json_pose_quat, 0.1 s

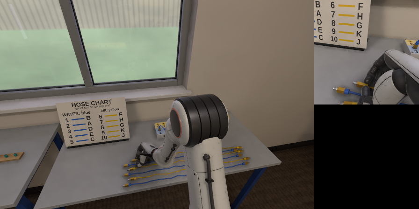R 579 168 2, 5 53 -85, 100 -10 -1, 0, tips 24 51 156, 26 79 158, 9 62 105, -14 57 94, -30 56 84. Base. Camera 29 141 774, 82 -15 -56, -18 -98 0
{"arm": {"position": [0.579, 0.168, 0.002], "rotation": [0.187, -0.712, -0.646, -0.202], "gripper": 0.000, "thumb": [0.024, 0.051, 0.156], "index": [0.026, 0.079, 0.158], "middle": [0.009, 0.062, 0.105], "ring": [-0.014, 0.057, 0.094], "little": [-0.030, 0.056, 0.084]}, "base": [0.000, 0.000, 0.000]}

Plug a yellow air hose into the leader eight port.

{"arm": {"position": [0.579, 0.169, 0.003], "thumb": [0.025, 0.057, 0.153], "index": [0.027, 0.072, 0.154], "middle": [0.009, 0.062, 0.103], "ring": [-0.014, 0.057, 0.091], "little": [-0.030, 0.056, 0.082]}}
